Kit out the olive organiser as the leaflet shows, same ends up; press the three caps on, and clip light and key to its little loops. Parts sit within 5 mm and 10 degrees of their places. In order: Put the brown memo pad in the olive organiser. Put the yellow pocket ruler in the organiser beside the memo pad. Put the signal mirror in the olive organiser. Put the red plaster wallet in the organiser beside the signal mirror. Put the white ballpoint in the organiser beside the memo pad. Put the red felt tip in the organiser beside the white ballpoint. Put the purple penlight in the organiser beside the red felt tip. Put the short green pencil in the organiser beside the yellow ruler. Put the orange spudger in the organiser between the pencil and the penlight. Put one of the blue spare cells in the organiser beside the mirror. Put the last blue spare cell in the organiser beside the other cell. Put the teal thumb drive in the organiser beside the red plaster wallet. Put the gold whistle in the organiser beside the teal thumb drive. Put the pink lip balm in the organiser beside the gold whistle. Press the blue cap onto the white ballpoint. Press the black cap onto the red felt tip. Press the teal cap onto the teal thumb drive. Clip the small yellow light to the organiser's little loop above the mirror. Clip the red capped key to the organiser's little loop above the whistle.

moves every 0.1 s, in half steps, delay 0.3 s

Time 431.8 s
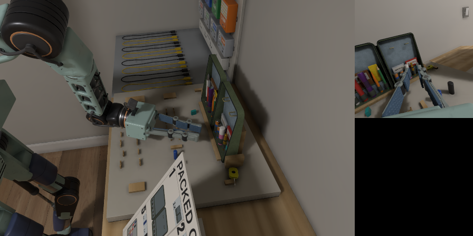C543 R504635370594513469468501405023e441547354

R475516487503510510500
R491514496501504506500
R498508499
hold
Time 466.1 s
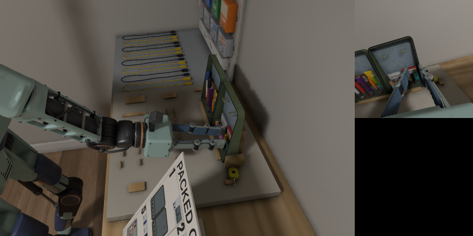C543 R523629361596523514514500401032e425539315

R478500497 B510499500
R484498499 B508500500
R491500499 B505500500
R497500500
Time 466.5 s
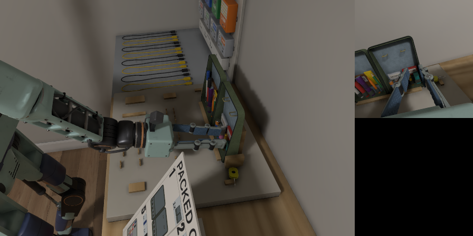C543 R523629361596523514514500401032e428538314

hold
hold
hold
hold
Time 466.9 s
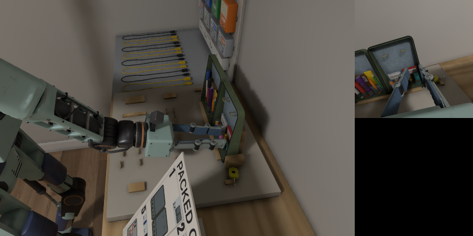C543 R523629361596523514514500401032e430538313

R486480488502512501500
R476464476505526503500
R477462467508538510500
R487470459511546520500
R491478460512548525500
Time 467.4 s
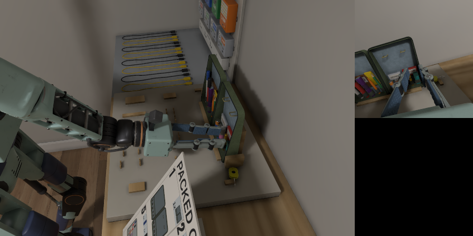C543 R522627360597523511511501401032e429536314

R495484465513546531500
R500488468514544532500
R502492472516542533500
R503494475517542531500
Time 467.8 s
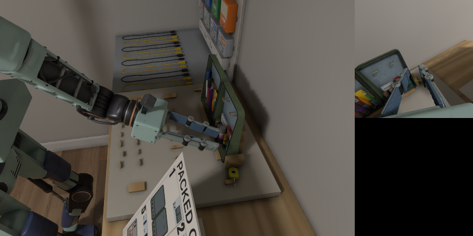C543 R518620352592535483479507402032e426524322

R505496479518540530503
R507498480520540531500
R507500483521542532500
R509502487524542532500
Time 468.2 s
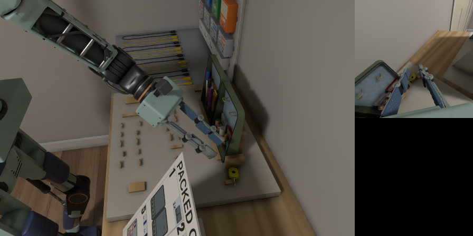C543 R518618345572558462448509415032e424513333

R510506490525542530500
R511508491528542527500
R515510496527542524500
R516510499529544521500
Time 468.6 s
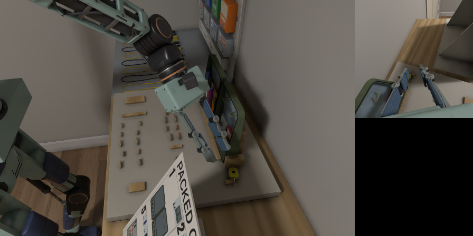C543 R521617342543578455423506437035e427514337

R520512502532544517500
R522516503532542513500
R526520508533542509500
R532532513538536505500
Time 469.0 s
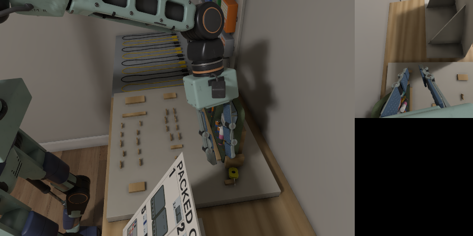C543 R524619341512593465406500466035e437527336

R538544519543526498500
R533558519541514494500
R526562516532506493500
R515552510518502495500
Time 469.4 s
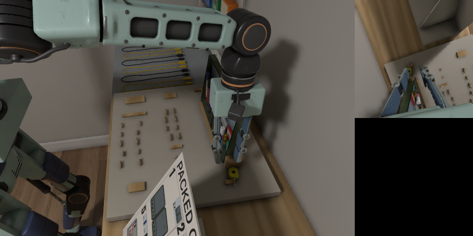C543 R530624343497599490400497495035e446542335

R507534505
R502518501
R498508499
R500504497
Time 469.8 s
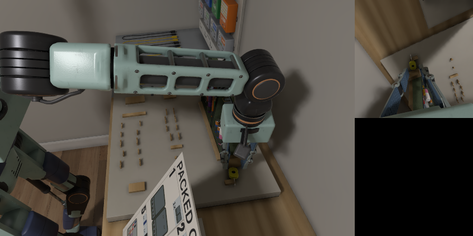C543 R535636346500599514400500501035e448555331

hold
hold
hold
R501512498500508500500
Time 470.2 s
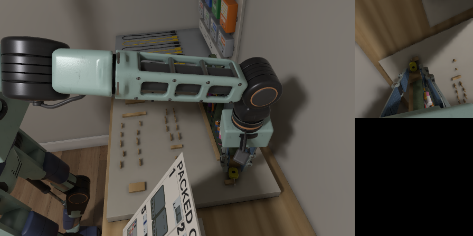C543 R535639346501599514400501501035e448556331

R501526498500516500500
R501532498500512500500
R502528501
R502518501
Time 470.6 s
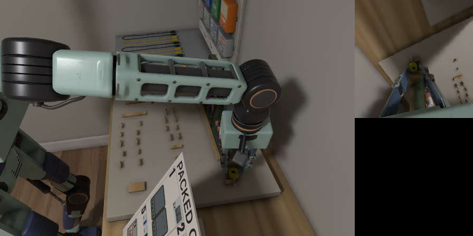C543 R535641346501599514400500506035e448556330

hold
hold
R500500500500500500483
hold
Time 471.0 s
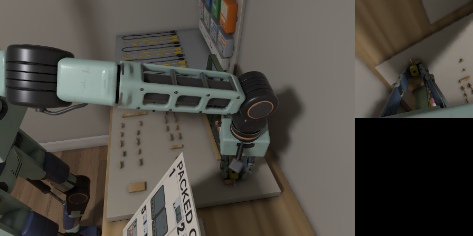C543 R536646346502599513400501509035e449559330

hold
hold
hold
hold
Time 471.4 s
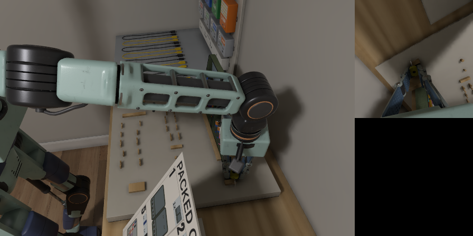C543 R536646346502599513400501509023e449559330

R500476500
R500454500
R498442499
R496444499498494499500
R486450492497478490500e473462469
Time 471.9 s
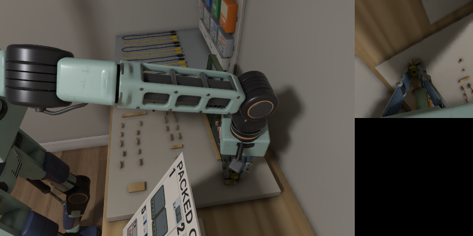C543 R536644346502599514400500509023e449558330

R474460489495460482500
R465474490493450478500
R462486498489448478500
R465492508479452478500
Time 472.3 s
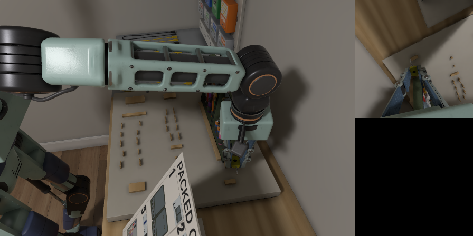C543 R534631345505599512400506498023e442547324

R468494511470456477500
R472496519464458478500
R474496526463460476500
R478496531461462475500
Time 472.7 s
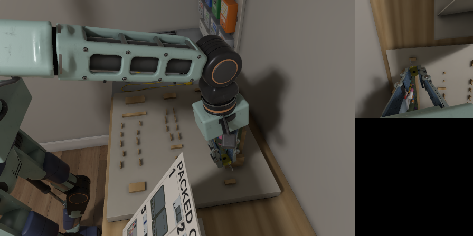C543 R526628345520598503411519460023e431534318

R480496532462462474500e485442546
R482494536462462474500e488452545
R485492538465462473500e493464541
R486492544465460473500e497476532
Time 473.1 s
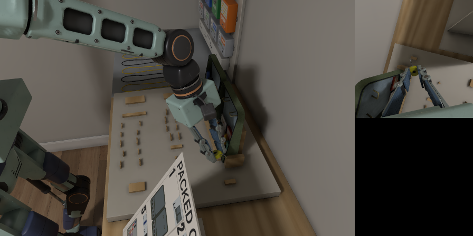C543 R521627350537592487428519433023e426523323

R488490545470458474500e501492516
R491490548473456472500e502504497
R492488550477452470500e502516480
R492486553482450470500e500526461
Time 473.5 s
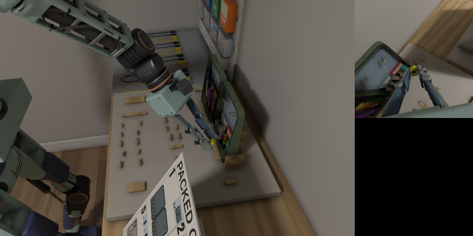C543 R517626359560577478455509411023e425514332

R495484553489450470500e498536450
R505484552499458467500
R514482549507468466500
R525484534508480471500
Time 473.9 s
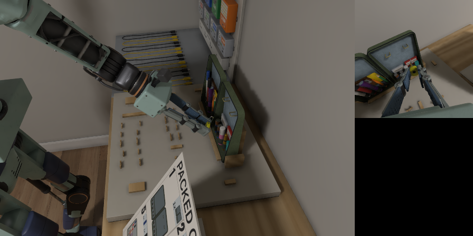C543 R515624370581559491489499401023e425517329

R527488517507490480500
R521496505502496490500
R512498501
hold
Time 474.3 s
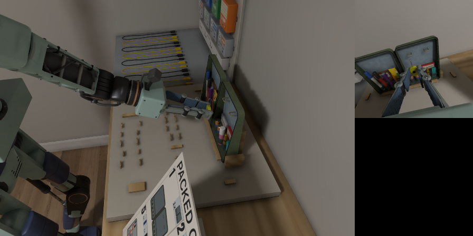C543 R517620380591538512513500401023e427529318

hold
hold
hold
hold
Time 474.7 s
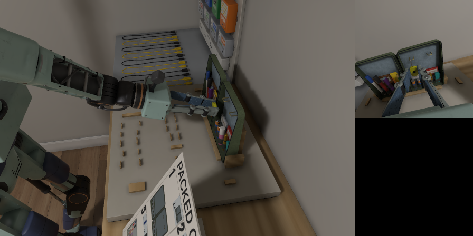C543 R520619381593534514515500401023e428532316

R510500500
R519500501
R523502502
R520502502502502501500
R516506501
R510510502
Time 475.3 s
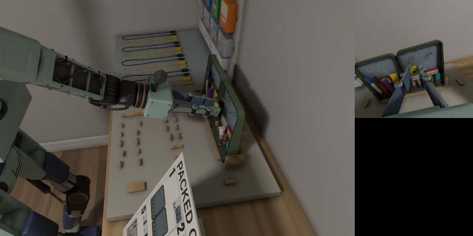C543 R523619381593534514515500401023e429533317

R504514501
R498514499
R498510499
hold
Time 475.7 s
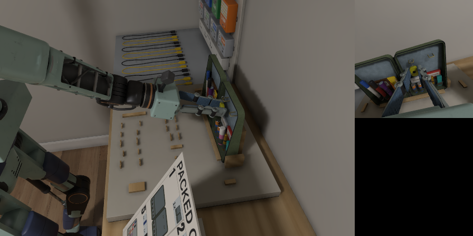C543 R526621381593534514514501401023e431535317

hold
hold
R498506499
R498510499
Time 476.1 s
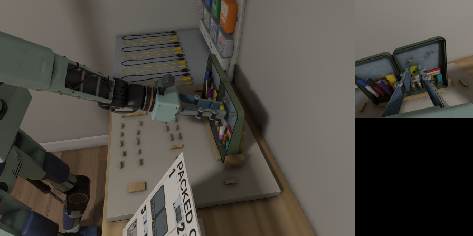C543 R526622381593534514514501401023e432537317

R498516499
R498518499
hold
hold
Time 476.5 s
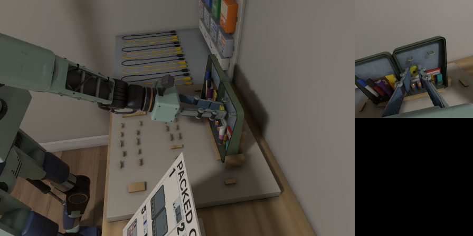C543 R526623381593533514514501401023e432537317

R498506499
R500498500
R503494500
R502492501
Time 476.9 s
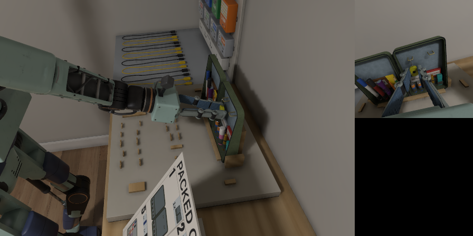C543 R526623381593533514514501401023e432538316

R500492500
hold
hold
R500496500
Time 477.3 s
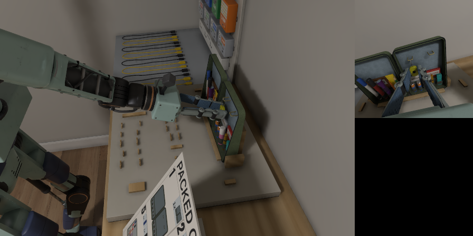C543 R526622381593535513514500401023e431536317

hold
hold
hold
R498502499
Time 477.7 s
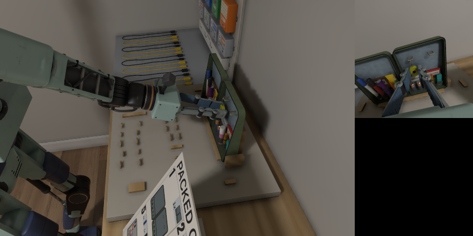C543 R526622381593535513514501401023e431536317

R497504500501500498510
R497504500501500498508
hold
hold
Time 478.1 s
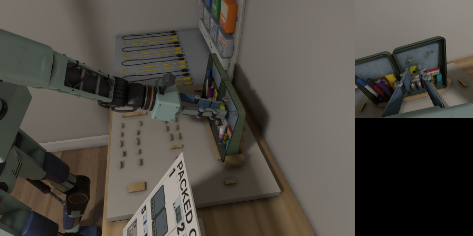C543 R526623381593535513514500401023e432536317

hold
hold
hold
hold
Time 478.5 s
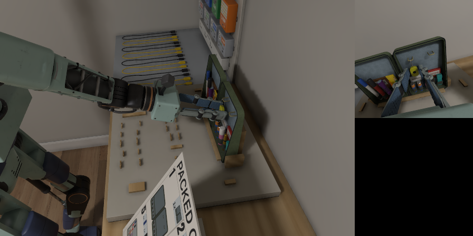C543 R526623381593534514514501401031e432537317

hold
hold
hold
hold
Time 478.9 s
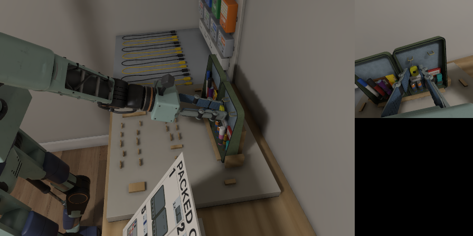C543 R526623381593534514514501401031e432537317

hold
hold
hold
hold
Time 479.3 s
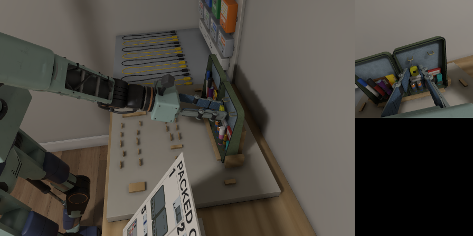C543 R526623381593534514514501401031e432537317

hold
hold
R488496496
R475490494
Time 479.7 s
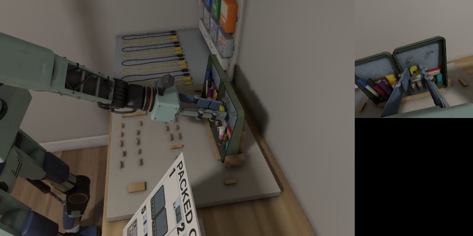C543 R526623381593534514514501401031e432537317

R469488495
R472490498
R484494499
R496498499
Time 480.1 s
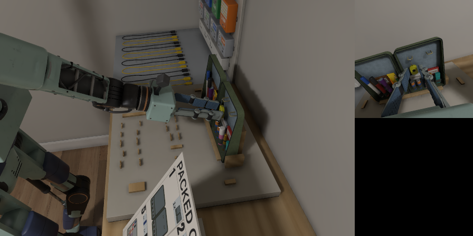C543 R522621380593534514514501401031e430536316

hold
hold
hold
R498500496 B501501500
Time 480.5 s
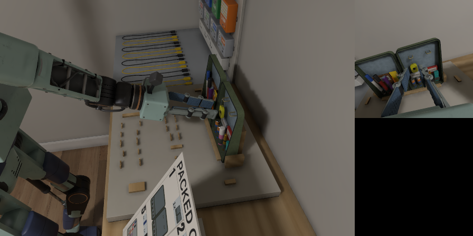C543 R519620380593534514514501401031e428534315

R494500491 B503504500
R493500485 B505506500
R491500481 B506508500
R487500476 B508510500
R486500478e481490489 B509511500
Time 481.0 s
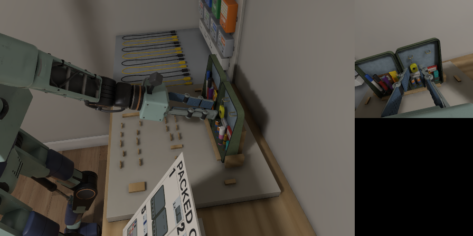C543 R519620380593534514514501401031e428534315

R486502478 B509511500
R488500479 B508510500
R489498478 B507509500
R490500483 B506508500
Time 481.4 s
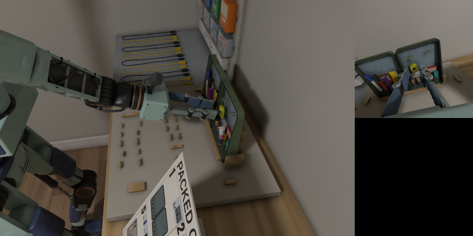C543 R519620380593534514514501401031e427532318

R492500487 B505506500
R495500494
hold
hold
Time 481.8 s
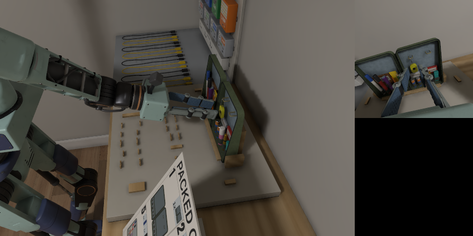C543 R519620380593534514514501401031e425531319

hold
hold
R489466502500492503500
R481432506501482506500
R489412519503468507500
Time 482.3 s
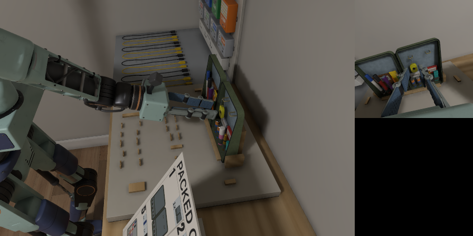C543 R519620380593534514514501401031e425531319

R509408536504458505500
R529414545502450504500
R541426553499446502500
R550444554494446501500
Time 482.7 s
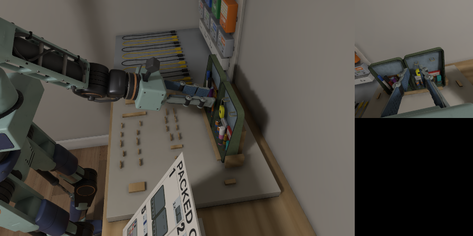C543 R516608382589537526527503404031e412520319

R555462558490448500503
R557482562486448500500
R556500563483450500500
R553518564477454501500
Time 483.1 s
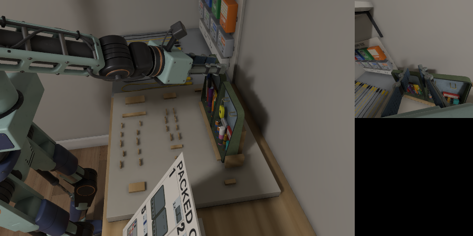C543 R526591395569541559565502424031e411536307

R548532563470456501500e609538571
R544548560464460502500e602522588
R541562553459464503500
R534574546453466504500
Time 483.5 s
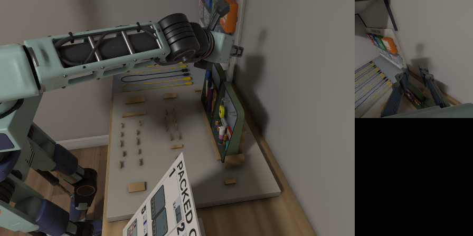C543 R537591406546550573586494449034e429548312

R526580536451470507500
R517588524450476509500
R510590514447478509500e551516629
R500584503448482512500
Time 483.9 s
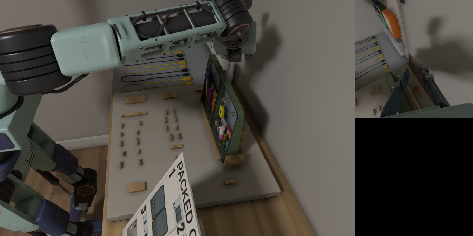C543 R545604418523572565597486481034e450551335

R495578497452486513500
R491566489459488513500
R490550486466490510500
R490536486473492508500
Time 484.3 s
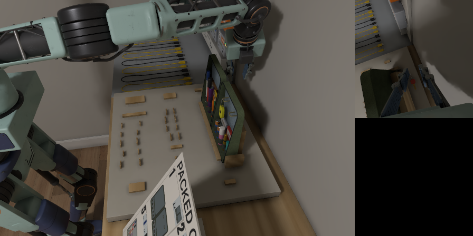C543 R548623422506593537600492503034e462555363

R492524490482494505500
R496514492489496502500
R500506497
R500504500
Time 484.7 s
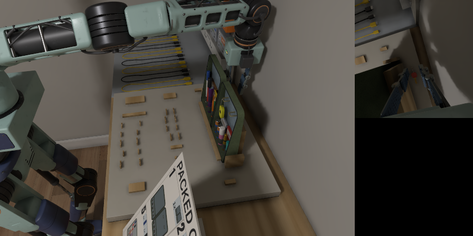C543 R545635420496599512599503512034e465563384

R500502500500502500500
hold
hold
R497516498500500500484
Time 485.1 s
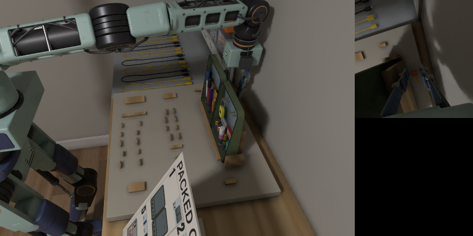C543 R545637419495600507599504514034e465565387

R496532495499502502478
R496536495
R497534500
R498530499
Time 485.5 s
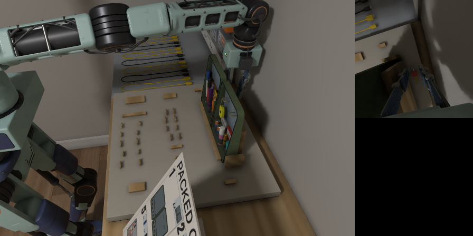C543 R544639418495600507599505513028e465566386

R498528499
R500518500
R500506500500500500488
R498506499
